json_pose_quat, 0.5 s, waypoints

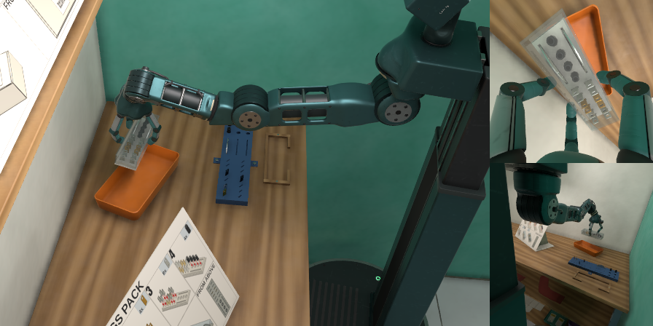R 728 41 178, 12 -1 -99, -45 89 -7, 63, tips 0 -35 150, 45 26 152, -27 16 150. Base. Camera 266 1198 1292, 9 -71 -70, -98 -19 6
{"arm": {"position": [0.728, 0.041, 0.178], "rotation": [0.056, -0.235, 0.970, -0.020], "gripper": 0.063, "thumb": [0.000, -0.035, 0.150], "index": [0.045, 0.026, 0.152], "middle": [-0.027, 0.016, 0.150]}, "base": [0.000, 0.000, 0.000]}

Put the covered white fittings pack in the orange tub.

{"arm": {"position": [0.728, 0.041, 0.092], "gripper": 0.048, "thumb": [0.000, -0.031, 0.149], "index": [0.020, 0.011, 0.147], "middle": [-0.021, 0.013, 0.148]}}
